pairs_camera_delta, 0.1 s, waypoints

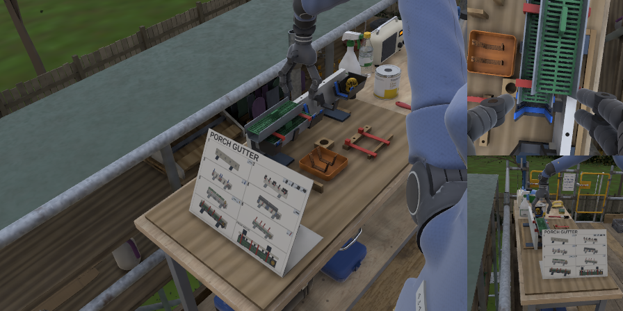R 241 -240 1584, 1 85 53, -73 -35 58, 81, tips 0 -52 177, 15 51 178, -15 52 179. Base. Camera 1050, -13 -78 -61

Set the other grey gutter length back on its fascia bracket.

position x=-60 y=+37 z=-35 rotation rx=+2.8 ry=+3.0 rz=-1.9 grip=+1 thumb thumb_x=+0 thumb_y=+0 thumb_z=+0 middle middle_x=+0 middle_y=+1 middle_z=+0 | base forward=+0 left=+0 turn_left=+0.0
